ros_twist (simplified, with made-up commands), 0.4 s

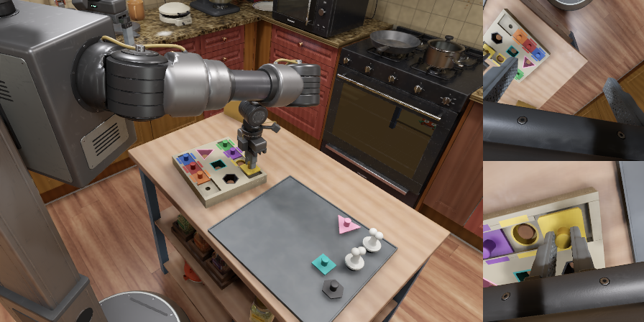R 509 -310 69, 0 0 -100, -58 -81 0, 19. L 315 16 490, 0 0 -100, 0 100 0, 110. Base. Camera -353 -615 832, 72 28 -64, 38 -92 2

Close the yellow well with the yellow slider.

right_twist: {linear: {x: 0.000, y: 0.000, z: -0.023}, angular: {x: 0.00, y: 0.00, z: 0.00}}
right_gripper: {position: 0.000}
left_twist: {linear: {x: 0.000, y: 0.000, z: 0.000}, angular: {x: 0.00, y: 0.00, z: 0.00}}
left_gripper: {position: 0.110}
cmd_vel: {linear: {x: 0.000, y: 0.000}, angular: {z: 0.000}}
